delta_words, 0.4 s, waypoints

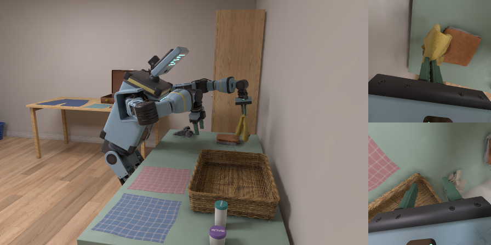R 91 413 1425, 18 96 22, 42 -27 87, 58. L 429 410 1822, 13 99 -3, -97 13 20, 4. Base. Camera 622, 0 25 97, 100 -1 0

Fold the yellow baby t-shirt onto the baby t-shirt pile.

R right 0 tipaway 0 L right 2 down 1 near 1 tipaway 1 tipleft 2 close 4 B500500500
